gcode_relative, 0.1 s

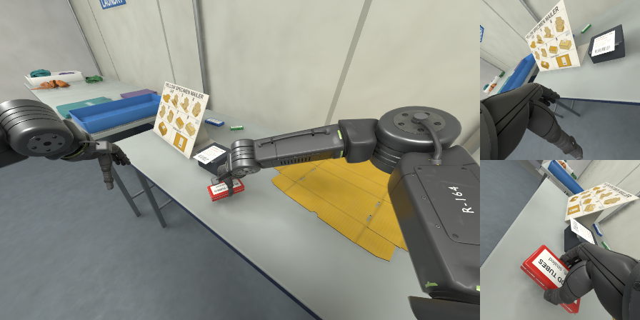R 531 -27 838, -1 -1 -100, 94 35 -1, 52, tips 14 10 105, 17 76 107, 3 73 105, -11 73 102, -23 73 91. L 526 262 944, 0 0 -100, -100 0 0, 81, tips 13 10 103, 18 -89 104, 3 -90 105, -11 -90 102, -24 -88 86. Base. Head -9 36. Camera 140 -12 1235, 80 -12 -59, -15 -99 0

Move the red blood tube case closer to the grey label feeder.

T1 G91 G1 X3.6 Y15.8 Z-4.7 A0.0 B0.0 C0.5 S37.0
T1 M100 (thumb) -0.9 -0.2 -1.0
